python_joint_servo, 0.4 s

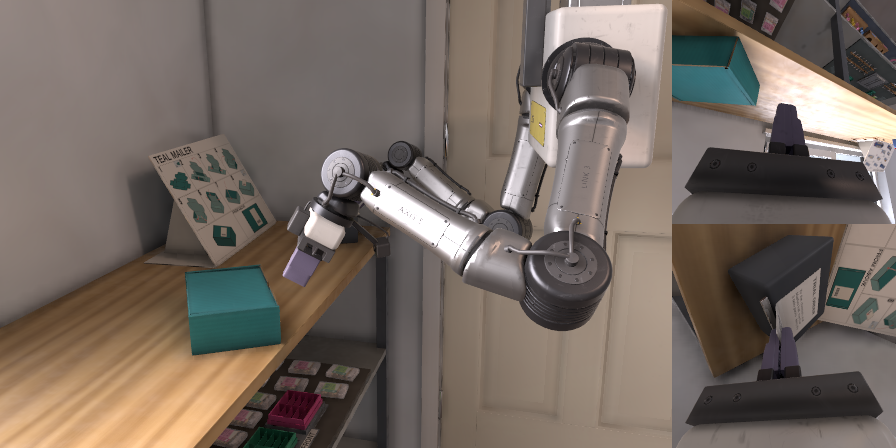R joints 8 -8 25 120 7 -83 51, 492 -341 99, 70 -3 -71, 69 23 68, 0. L joints 11 49 -6 118 38 -89 35, 485 419 160, 49 10 -87, -20 98 0, 0. Torso joints 375. Base. Camera 264 1320 483, 17 -95 -26, -99 -17 -2
right.servo_j([0.138, -0.144, 0.433, 2.098, 0.125, -1.444, 0.895])
right.gripper.move(0.000)
left.servo_j([0.184, 0.861, -0.099, 2.061, 0.660, -1.553, 0.610])
left.gripper.move(0.000)
torso.move(0.375)
base.move(0.000, 0.000, 0.000)

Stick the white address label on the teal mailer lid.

right.servo_j([0.168, -0.138, 0.430, 2.119, 0.114, -1.495, 0.909])
left.servo_j([0.187, 0.861, -0.100, 2.060, 0.659, -1.554, 0.610])
